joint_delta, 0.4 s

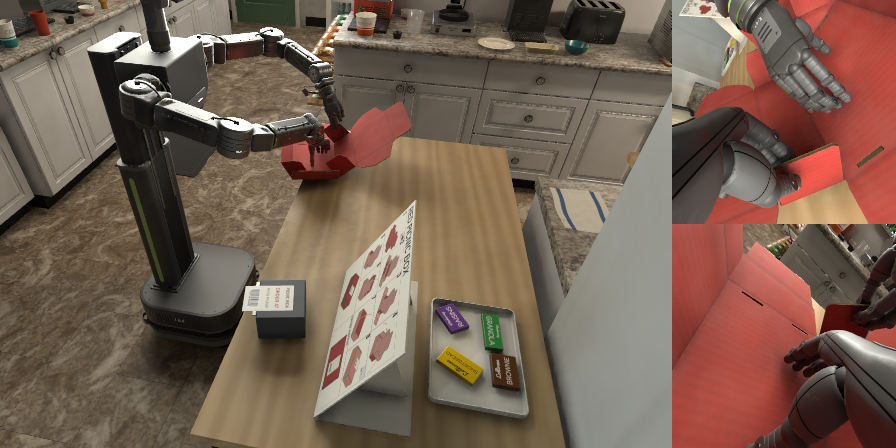R joints 80 14 -97 74 104 -44 -36, 528 82 893, 1 2 -100, 6 100 2, 81, tips 13 -7 103, 18 89 104, 3 89 105, -11 90 102, -24 88 86. L joints 83 57 -92 98 90 -43 -36, 573 213 957, 28 12 -95, -37 93 0, 0, tips 12 -32 104, 20 -42 104, 6 -43 105, -9 -35 47, -18 -35 42. Torso joints 731. Base. Camera 847 -1320 1757, -13 76 -63, 98 19 3

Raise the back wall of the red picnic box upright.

R496489493484499492499500t501501500i500500500m499501501r500500500l500500500 L492535473644235519763500t502483493i498505498m499512494r500500500l500500500 B500500500
